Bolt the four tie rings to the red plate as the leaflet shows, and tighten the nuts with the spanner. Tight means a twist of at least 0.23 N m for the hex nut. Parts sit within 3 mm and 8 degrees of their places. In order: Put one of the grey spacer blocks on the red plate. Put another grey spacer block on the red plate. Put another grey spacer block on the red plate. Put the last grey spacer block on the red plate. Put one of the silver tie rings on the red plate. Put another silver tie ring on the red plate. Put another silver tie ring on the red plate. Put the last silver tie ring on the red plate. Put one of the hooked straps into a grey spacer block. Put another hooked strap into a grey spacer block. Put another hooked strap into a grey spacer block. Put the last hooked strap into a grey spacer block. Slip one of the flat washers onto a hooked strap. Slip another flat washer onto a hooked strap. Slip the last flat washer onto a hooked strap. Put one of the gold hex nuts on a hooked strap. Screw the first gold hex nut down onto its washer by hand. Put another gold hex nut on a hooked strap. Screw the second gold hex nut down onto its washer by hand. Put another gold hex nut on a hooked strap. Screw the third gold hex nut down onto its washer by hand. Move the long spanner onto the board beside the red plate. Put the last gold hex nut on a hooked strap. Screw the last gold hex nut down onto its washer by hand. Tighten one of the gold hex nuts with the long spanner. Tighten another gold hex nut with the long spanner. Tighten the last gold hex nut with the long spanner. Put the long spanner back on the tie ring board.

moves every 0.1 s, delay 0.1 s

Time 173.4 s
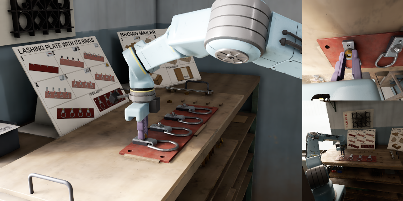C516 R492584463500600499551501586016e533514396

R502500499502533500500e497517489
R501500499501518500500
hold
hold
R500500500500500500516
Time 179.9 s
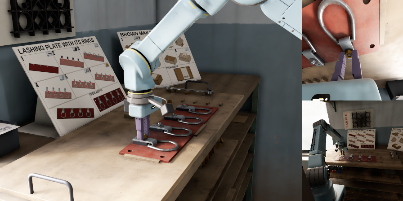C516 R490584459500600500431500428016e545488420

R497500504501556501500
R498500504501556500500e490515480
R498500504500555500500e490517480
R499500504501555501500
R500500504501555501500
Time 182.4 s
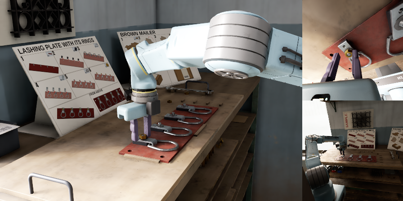C516 R493585462500600500575500566032e532518393

R502500505500488499500
R499500504500474499500
R496500503500460500500e502486511
R494499503500450500500e503483514
R493500502499446500500e504482516
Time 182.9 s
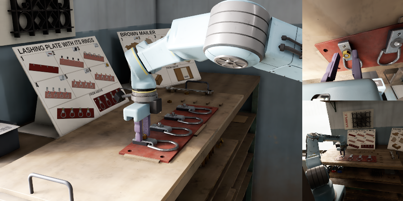C516 R492585465500600500528500596032e533512398

R492500500499444499500
R493500499500444499500
R493499497500445500500
R494499496499445500500
R495500495499445499500
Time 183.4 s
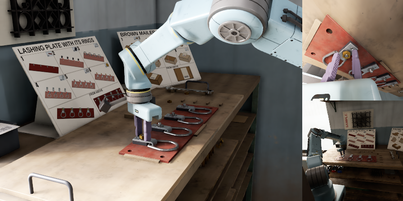C516 R488585464500600500431500573032e537501407

R496500494499445499500
R497499493500445500500e507486512
R499499493500445500500e508486511
R501500492499445499500e508486513
R502500494499445499500
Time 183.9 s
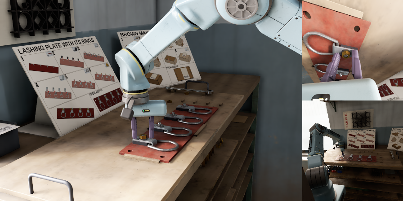C516 R487585460500600500403500477032e541493414

R504500494500446500500
R505500494500445500500
R506500495499445500500
R506500497499444499500
R507500498500445500500
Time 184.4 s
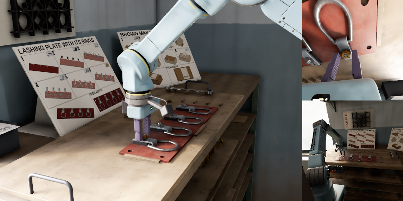C516 R490585457500600500470500405032e546486424

R507499499500445500500
R508500501500445500500e509493518
R507500503500445500500
R506500504500445500500
R505499506499445500500
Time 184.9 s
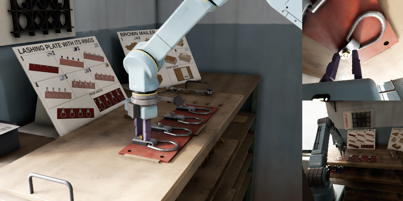C516 R493585458500600500567500426032e552482435

R504500506499445499500
R502500506500444499500
R500500507500444500500
R498500506499445500500e504504520
R495500505499447500500
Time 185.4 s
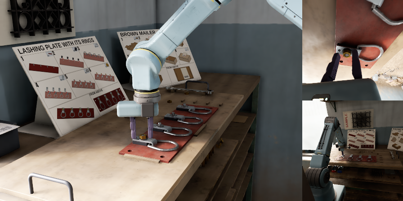C516 R494584462500600500598500520032e556483447

R494500503500456500500
R497501503500467500500
R498501501500482500500
R499500500500494500500
hold
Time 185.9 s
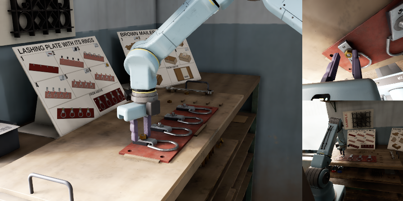C516 R493584463500600500575499566032e557485452

R500500500
R500500500499500500484
hold
R499500499500502500500
R500500498501513500500
R500500497500526500497
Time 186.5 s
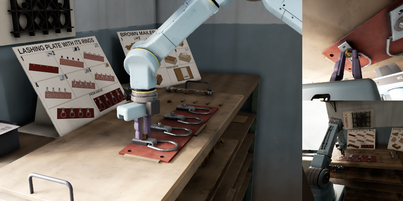C516 R493584463501600500577500563017e557485452

R501500496500540501500
R500500496500550501500
R500500496500554500500
R499500496500555500500
R498500496501555500500e492499475
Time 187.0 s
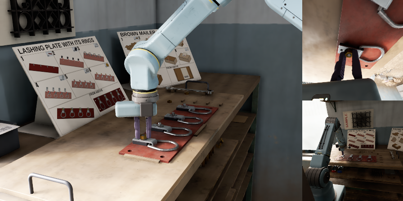C516 R493585461500600499599500485017e554483443

R498500496501555500500e491500474
R497500497501555500500e492502476
R496500497500555500500
R496500498501555500500
R496500499501555500500
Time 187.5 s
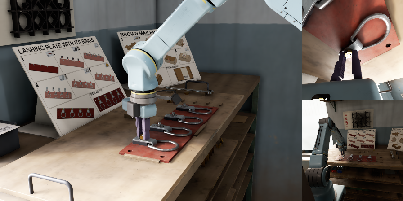C516 R492585459500600499537499407017e550484431

R496500500501555500500
R496500500501555500500
R496500501501554501500
R496500502500555501500e490511478
R497500503500555500500e489513479
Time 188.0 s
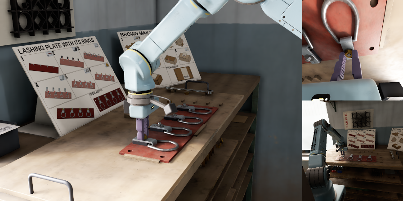C516 R490585459499600500440500420017e545488420

R498501503500555500500
R498501503501554500500
R499501504501554500500
R500501504500555500500
R501501504500555501500
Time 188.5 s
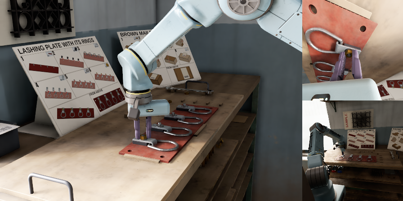C516 R489585461500600500401500511017e540495411

R502501503501554501500
R502501503501553500500e492518482
R502501502500544500500
R502501501500534500500
R501501501500526500500
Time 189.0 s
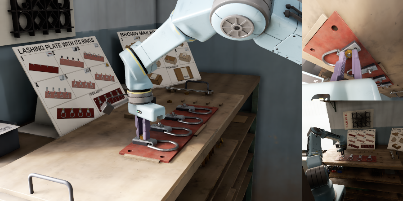C516 R490585463500600500448500586017e536503403

R501500500500520500500
R501500500500516501500
R501500500500512501500
R501500500500507500500
hold
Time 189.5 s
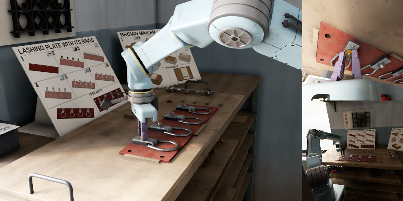C516 R490585463500600500478500598017e535505401

hold
R500500500500500500508
hold
hold
hold
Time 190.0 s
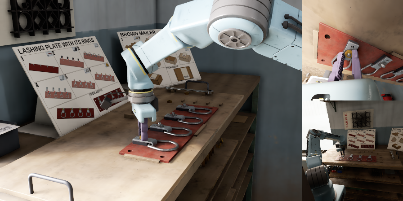C516 R490585463500600500479500598025e535506402

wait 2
R500499501
R500496502
R500490504500497500500
R501485508500492501500
R503488518499479502500
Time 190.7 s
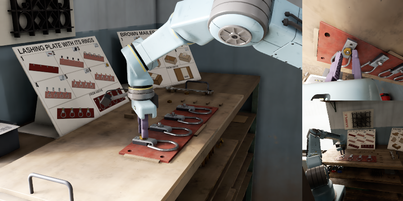C516 R490581465500600500474500596025e536503403

R504493529498465503500e505485533
R505497535497459503500
R506499535497457503500
R506500535496456502500
R507500535496455502500
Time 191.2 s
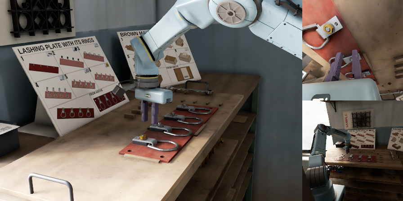C516 R493579481496600494420500560025e539497420

R507501535495456502500
R508500535495456501500
R509501535495456499500
R509500534496456499500e506515539
R510500534496456499500e505518536
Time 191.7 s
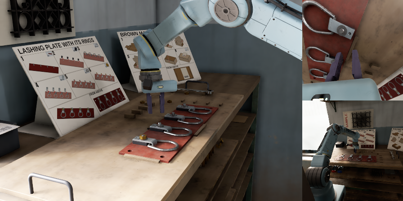C516 R499579501505599485404500473025e545500451

R511500535495456498500e505522535
R511501536496456497500e505524534
R511501535497456497500e505523529
R512500536497455496500
R512500537498456496500
